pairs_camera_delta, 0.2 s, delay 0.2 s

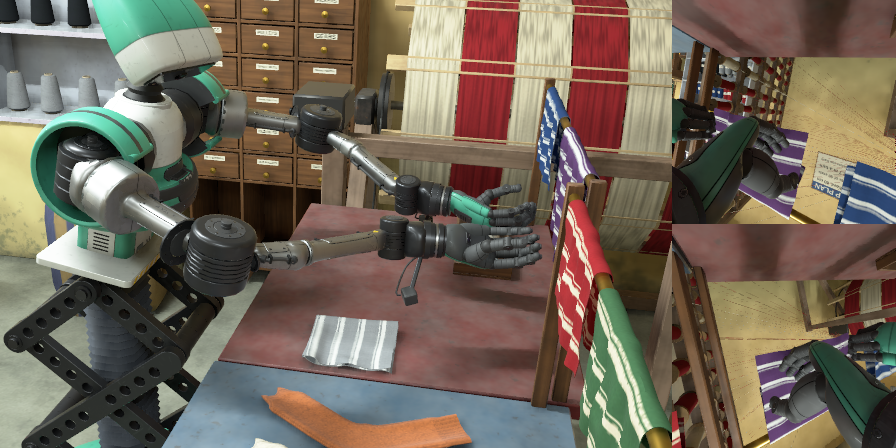R 313 41 1196, 78 -14 -60, 62 30 73, 40, tips 15 20 124, 21 74 125, 4 74 125, -13 75 122, -27 76 110. L 360 -45 1405, 91 -40 4, -37 -81 46, 40, tips 15 -19 124, 21 -74 126, 4 -74 125, -13 -75 122, -27 -77 109. Base. Camera 1513, 3 -92 -39

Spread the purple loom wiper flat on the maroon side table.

R: position x=+8 y=+16 z=+3 rotation rx=-18.7 ry=+1.4 rz=+1.2 thumb thumb_x=+0 thumb_y=+0 thumb_z=+0 index index_x=+0 index_y=+0 index_z=+0 middle middle_x=+0 middle_y=-1 middle_z=+0 ring ring_x=+0 ring_y=+0 ring_z=+0 little little_x=+0 little_y=-1 little_z=+0 | L: position x=+7 y=+15 z=+6 rotation rx=+17.6 ry=+0.6 rz=-5.9 thumb thumb_x=+0 thumb_y=+0 thumb_z=+0 index index_x=+0 index_y=+0 index_z=+0 middle middle_x=+0 middle_y=+0 middle_z=+1 ring ring_x=+0 ring_y=+0 ring_z=+0 little little_x=+0 little_y=+1 little_z=+0 | base forward=+0 left=+0 turn_left=+0.0
